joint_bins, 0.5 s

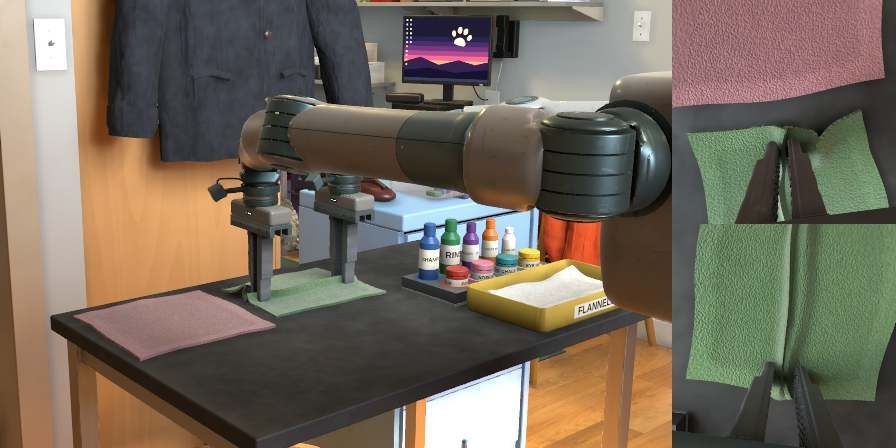R joints 87 -2 -100 34 -84 81 -53, 793 -27 777, 1 0 -100, 100 -3 1, 22. L joints 91 14 -110 47 104 -76 -60, 796 167 776, 1 1 -100, 100 -2 1, 11. Torso joints 595. Base. Camera -534 1108 1274, 75 -63 -22, -64 -77 1

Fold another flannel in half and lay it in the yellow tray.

128 126 128 125 128 130 126 20 128 128 128 128 128 128 128 15 128 128 128 128
